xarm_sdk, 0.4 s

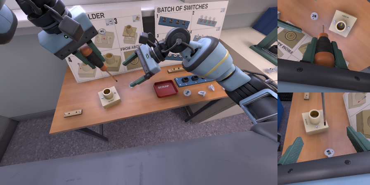R 513 -5 132, -1 79 -62, 94 21 25, 96. L 492 96 223, 16 -26 -95, -42 85 -31, 29. Camera 224 -9 426, 54 -7 -84, -13 -99 0
right.set_servo_cartesian([512.9, -5.0, 132.0, 157.9, -48.3, 119.5])
right.set_gripper_position(744)
left.set_servo_cartesian([492.1, 96.3, 222.7, -162.2, 1.7, -153.1])
left.set_gripper_position(223)

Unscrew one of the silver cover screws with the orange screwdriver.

right.set_servo_cartesian([510.2, 10.7, 99.1, 169.5, -52.6, 115.2])
right.set_gripper_position(806)
left.set_servo_cartesian([479.4, 114.6, 230.1, -173.6, 5.3, -187.5])
left.set_gripper_position(2)
